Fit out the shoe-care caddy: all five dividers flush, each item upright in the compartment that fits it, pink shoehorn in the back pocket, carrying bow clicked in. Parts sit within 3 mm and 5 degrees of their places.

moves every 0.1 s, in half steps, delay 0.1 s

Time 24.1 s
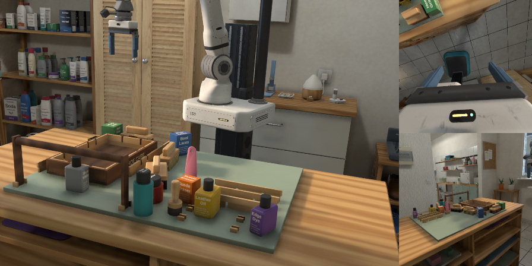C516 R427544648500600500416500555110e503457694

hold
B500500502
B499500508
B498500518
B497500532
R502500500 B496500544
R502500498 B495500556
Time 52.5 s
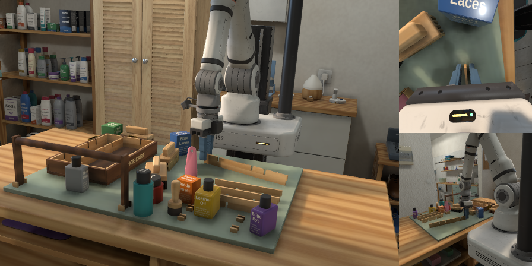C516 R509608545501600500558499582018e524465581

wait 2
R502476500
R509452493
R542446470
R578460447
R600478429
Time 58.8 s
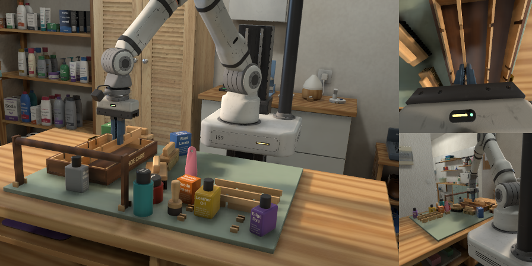C516 R445595529500600501406500535004e496476579

hold
hold
R500500500
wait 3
R500500500
R500504500500498500500
R500506500
R502510500
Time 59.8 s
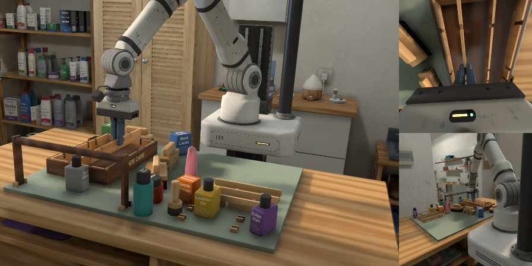C516 R445596529500600501406500534004e496476578

R502512500
R500512500
R500512500
R500510502
R500512502
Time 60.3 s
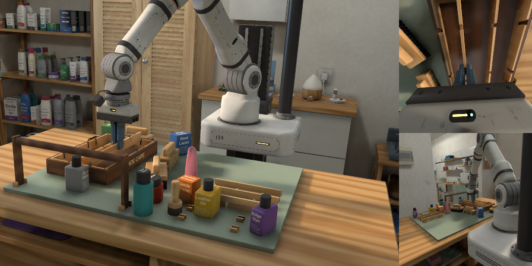C516 R446599529500600501406500534004e495477577

R500510500
R500508500
R500506500
R500506500
R500506500
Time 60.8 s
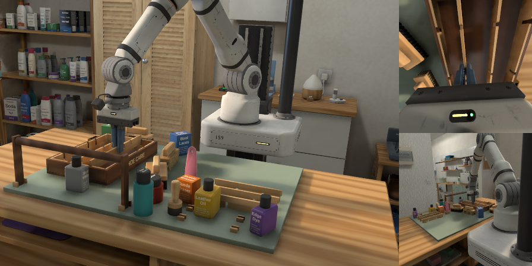C516 R446601529500600501406500534004e494478577

R500504500
R500504500
R500506500
R500508500
R500510500
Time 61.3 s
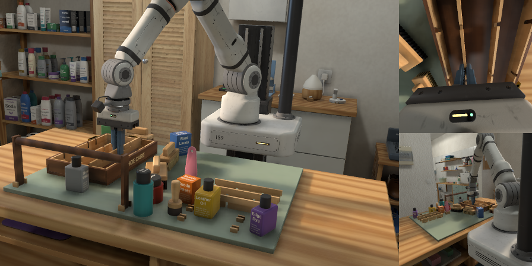C516 R445603529500600501406500534004e494479576

R500510500
R500510500
R500510500
R500508500
hold
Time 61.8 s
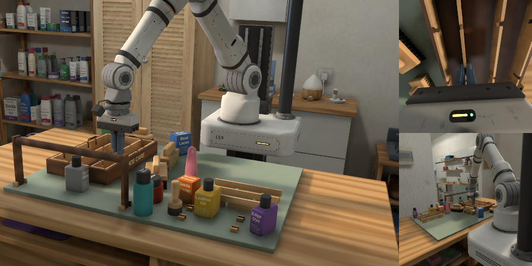C516 R445605529500600501406500534004e493480575

hold
R500500500500500500513
hold
hold
hold
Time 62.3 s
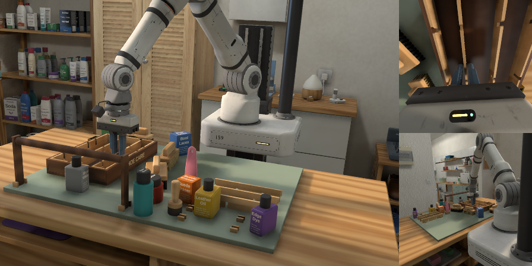C516 R445606529500600501406500534017e492480575

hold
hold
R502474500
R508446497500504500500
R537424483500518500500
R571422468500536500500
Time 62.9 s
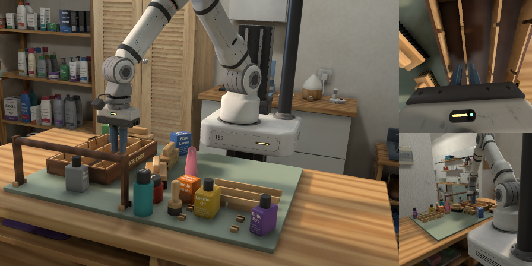C516 R447599529500600501407500536017e494478576

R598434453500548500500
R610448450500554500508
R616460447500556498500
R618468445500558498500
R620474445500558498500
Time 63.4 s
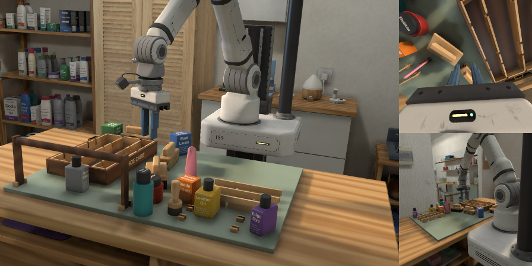C516 R472585517500600501431499572025e511469579

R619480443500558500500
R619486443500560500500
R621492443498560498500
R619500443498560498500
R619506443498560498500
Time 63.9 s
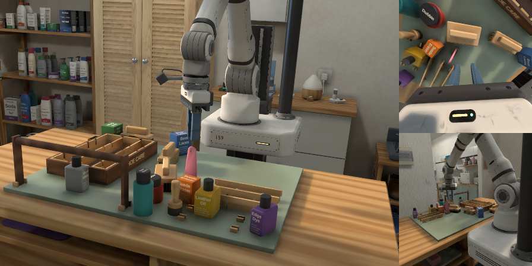C516 R502581503500600501476499597025e524467575

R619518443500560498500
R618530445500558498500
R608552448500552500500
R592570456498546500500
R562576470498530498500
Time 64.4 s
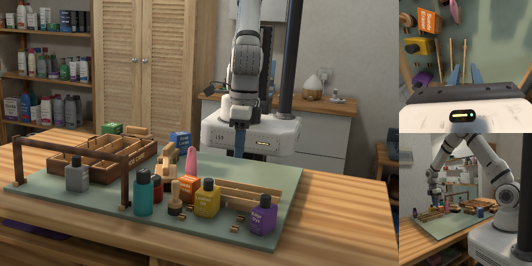C516 R531588490499600501524499597025e535472565

R529564485498516498500
R508544495
R500526500
R500512500
hold
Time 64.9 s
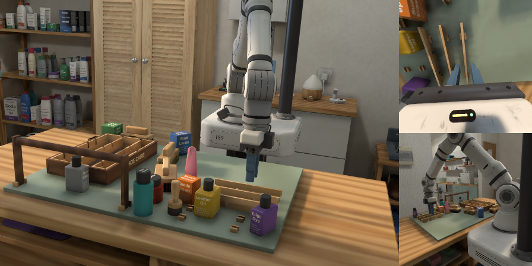C516 R537601487500600501535499594025e539479556

hold
R500500500
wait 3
R498516502
R498532502
R498538500
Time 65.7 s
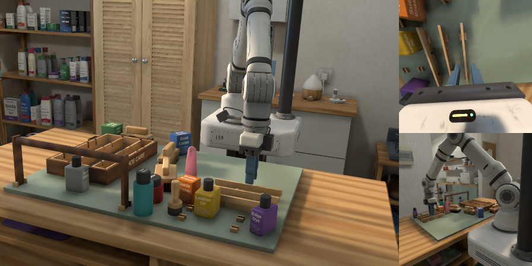C516 R537603487500600500534500594025e539480555

R500530500
R500518500
R500508502
hold
hold
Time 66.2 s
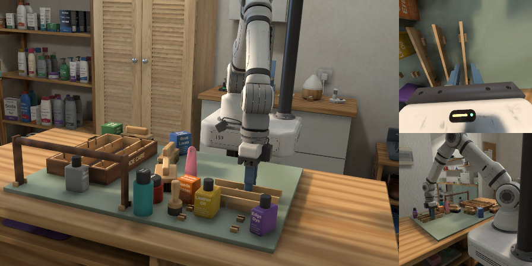C516 R537608487500600500534500594025e538483552

R500500500500500500475
hold
hold
hold
hold
hold
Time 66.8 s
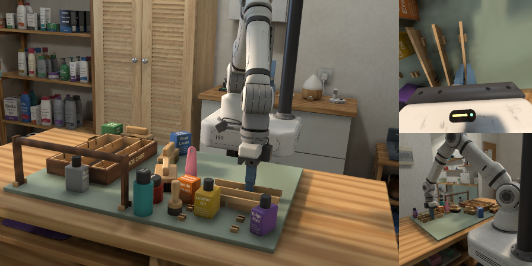C516 R537609487500600500534500594004e538483552

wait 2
R500486500
R498468502
R485448509
R466436521
R437438536
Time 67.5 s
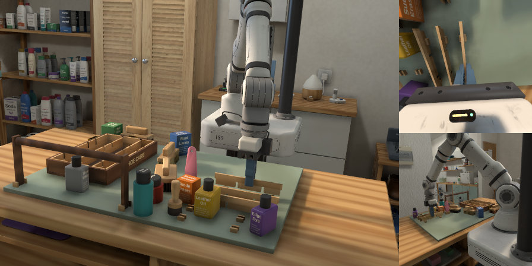C516 R536603488500600500534500594004e538480555

R412444548
R397458555
R393468558
R393478560
R391484560
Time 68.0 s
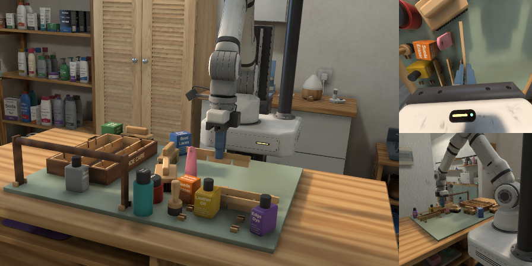C516 R514590499501600500535500594004e529471568

R389488560
R389492560
R389494560
R389498560
R389502560
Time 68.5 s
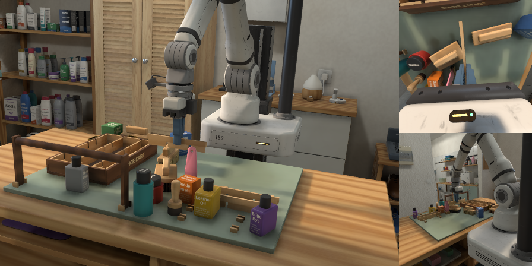C516 R487587514501600500534500594004e518468577

R391504560
R391506560
R389510560
R389516560
R395520558
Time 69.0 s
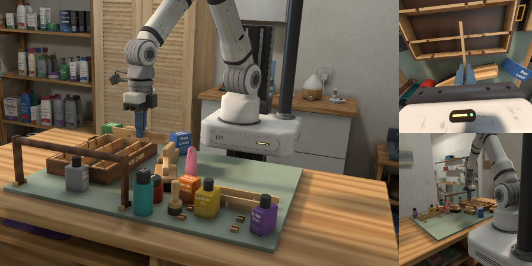C516 R459589529501600500534500594004e506469582

R416522546
R443524533
R471522517
R488516505
R498508500
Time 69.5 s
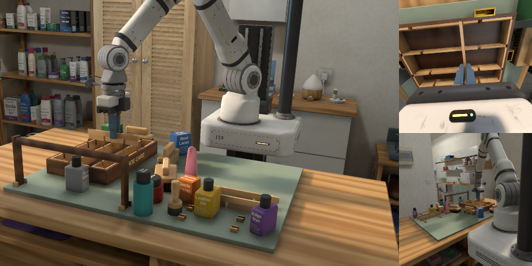C516 R440594539501600500534500594004e494474584

R500504500
hold
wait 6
R500502500
R500504500
R500508500
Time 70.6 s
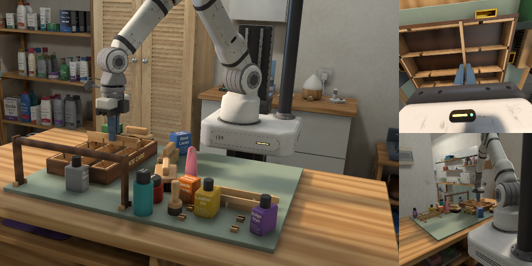C516 R440596539501600500534500594004e494475584

R500510500
R502510500
R500510500
R500512500
R500512500
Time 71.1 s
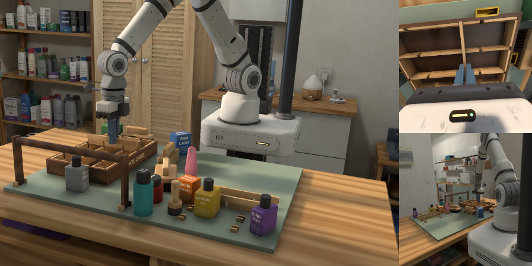C516 R440598539501600500534500594004e493476583

R500512500
R500510500
R500508500
R500506500
R500504500
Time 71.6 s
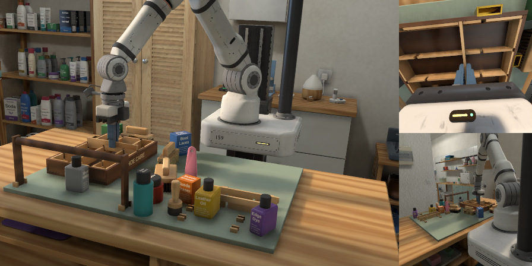C516 R440601539501600500534500594004e492477582

R500504500
R500506500
R500506500
R500506500
R500508500
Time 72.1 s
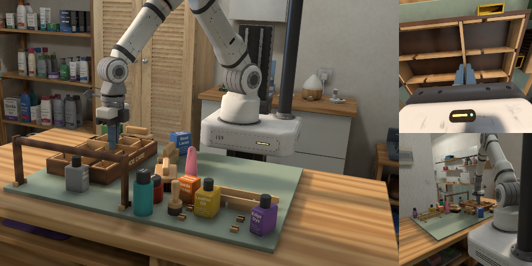C516 R440602539501600500534500594004e491478581

R500510502
R500512502
R502512502
R502510500
R500506500
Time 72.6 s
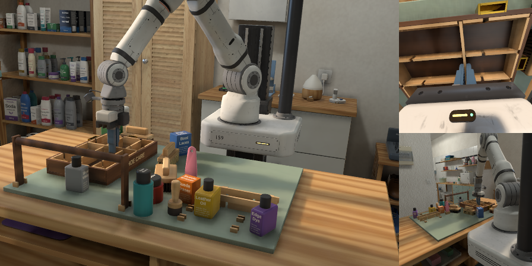C516 R440605539500600500534500594004e490479580

hold
hold
R500500500
hold
R500500500500500500513
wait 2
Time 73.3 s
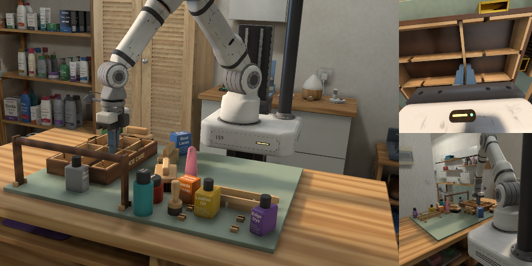C516 R440606539501600500534500594007e490479580

hold
hold
hold
R500474500
R504444498
R524416480
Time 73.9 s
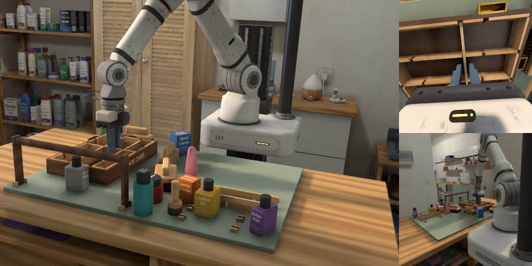C516 R440603539501600500534500594017e490479581

R551410459
R575422437
R590442426500500500508
R597460419
R601468417
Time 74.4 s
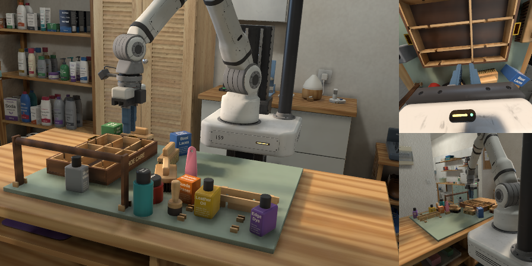C516 R456584526500600500534500594020e504470583

R603476415
R603484415
R605492412
R605496412
R605500414
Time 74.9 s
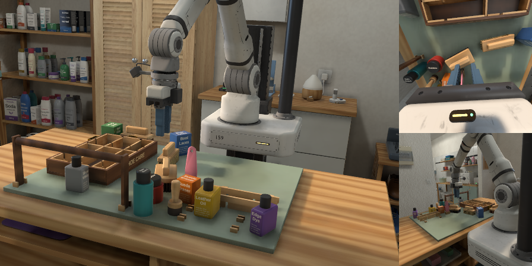C516 R482580505500600501535500594025e516469575

R603504415500500498500
R603510415
R603518413
R601528415
R599536417
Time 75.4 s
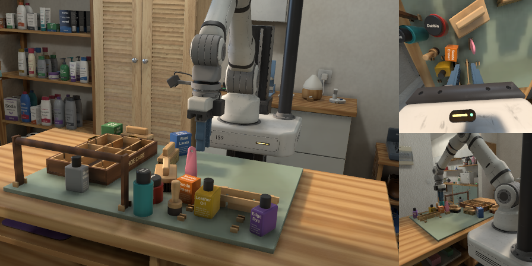C516 R508582483500600501535499594025e526475563

R594552423
R584566430
R560570450
R534562471
R511542489
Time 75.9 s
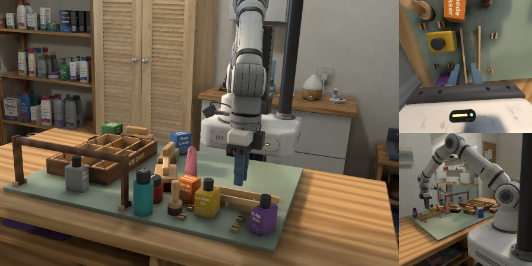C516 R529597467500600501534499594025e534488547

R504524498
R500510500
hold
hold
R500500500
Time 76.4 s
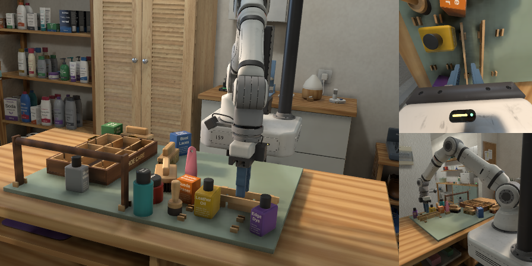C516 R529601466500600501535499594025e535492544

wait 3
R500516500
R500532500
R500538500
R500528500
R500516502
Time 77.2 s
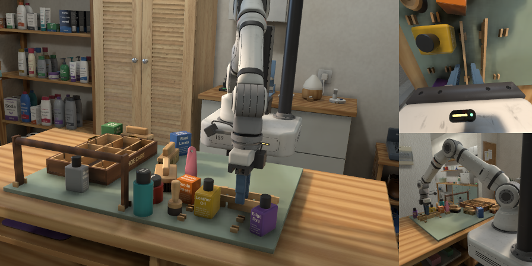C516 R530606466500600501535499594025e535494542

R500508500
hold
R500500500
R500500500500500500475
hold
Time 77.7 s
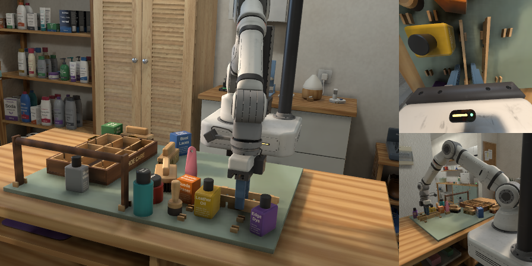C516 R530609466500600501535499594025e535495541

hold
hold
hold
hold
hold
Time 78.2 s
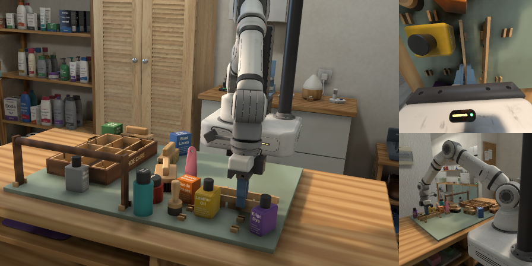C516 R530609466500600501535499594004e535496541

hold
R500484500
R500466500
R500438502
R494420505
R465412517
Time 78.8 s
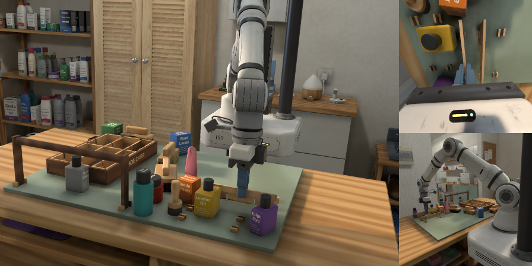C516 R530600466500600501534499594004e535493543

R431418532
R400440547
R387464556
R383484559
R381490557
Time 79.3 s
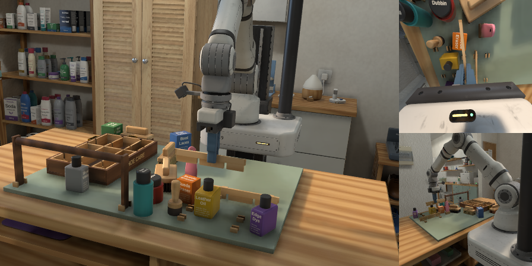C516 R509585475501600500535499594004e527482554

R381496557
R379502559
R379506559
R381508557
R383512557
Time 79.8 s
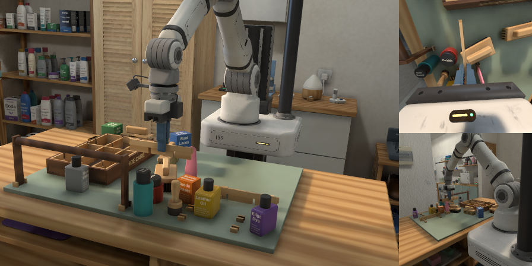C516 R478585490501600500535499594004e514479562

R381514557
R381516557
R381518557
R383522557
R386524554
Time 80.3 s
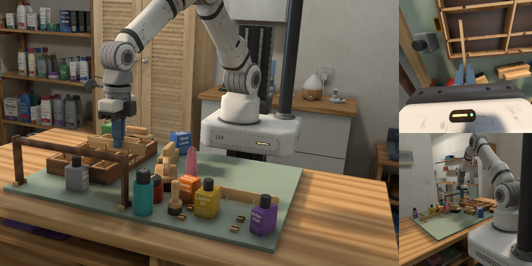C516 R448589504501600501534499594004e499482566

R408526546
R435522532
R465518517
R487514507
R498508500
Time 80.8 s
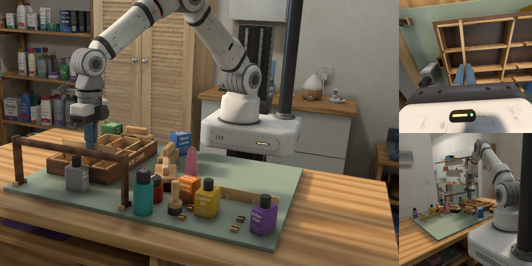C516 R430595513501600501534499594004e487488569

hold
R502500500
hold
hold
R500500500
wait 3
R500500500
R500504500
R500508500
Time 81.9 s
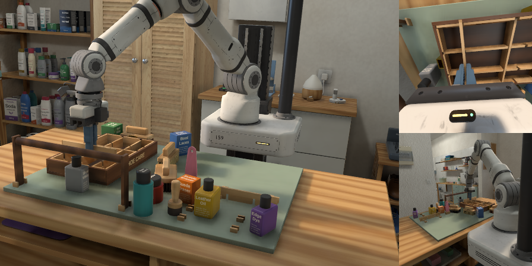C516 R430596512501600501535499594004e487489569

R500510500
R500512500
R500512500
R500512500
R500510500
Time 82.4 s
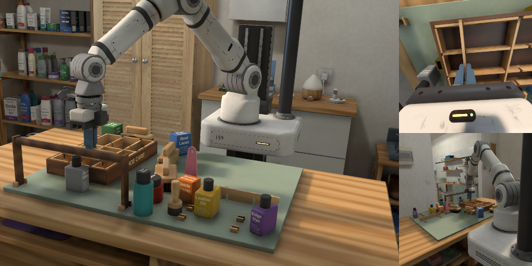C516 R430599512501600501535499594004e486490568

R500510502
R500510502
R500508500
R500506500
R500506500
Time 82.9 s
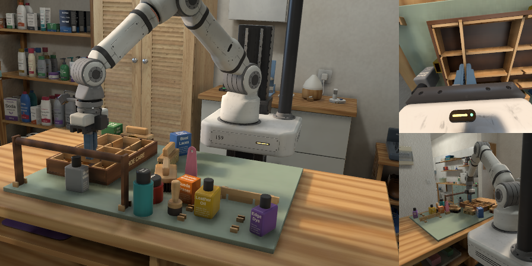C516 R430601512501600501534499594004e485491567

R500506502
R500506500
R500508500
R500510500
R500512500
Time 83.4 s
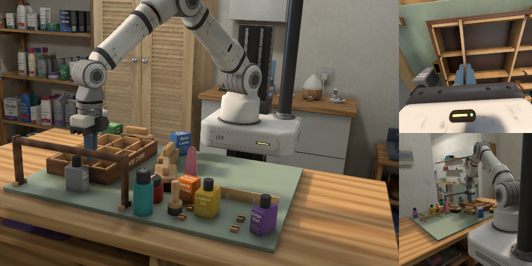C516 R430602512500600501535499594004e485492567

R500500500500500500500
hold
hold
hold
hold
